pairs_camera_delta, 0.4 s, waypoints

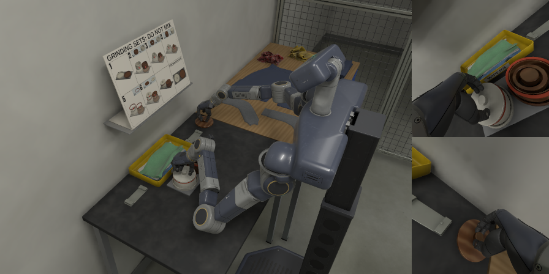R -10 -100 1937, 0 77 63, -87 -32 39, 15, tips 16 31 124, 24 60 125, 6 62 125, -10 43 56, -22 41 51. L -99 153 1550, -1 78 63, 87 31 -38, 46, tips 15 -16 124, 24 -77 125, 7 -77 125, -10 -40 66, -21 -39 59. Base. Camera 1170, 1 -78 -63

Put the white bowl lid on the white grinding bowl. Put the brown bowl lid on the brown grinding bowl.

R: position x=+0 y=-6 z=-5 rotation rx=+0.1 ry=-0.1 rz=+0.0 grip=-15 thumb thumb_x=+3 thumb_y=+31 thumb_z=-13 index index_x=-3 index_y=-15 index_z=-6 middle middle_x=-1 middle_y=-17 middle_z=-8 ring ring_x=+0 ring_y=+0 ring_z=+0 little little_x=+0 little_y=+0 little_z=+0 | L: position x=+0 y=-10 z=-9 grip=+1 thumb thumb_x=+0 thumb_y=+1 thumb_z=+1 index index_x=+0 index_y=+1 index_z=+0 middle middle_x=+0 middle_y=+0 middle_z=+0 ring ring_x=+0 ring_y=+0 ring_z=-1 little little_x=+0 little_y=+0 little_z=+0 | base forward=+0 left=+0 turn_left=+0.0
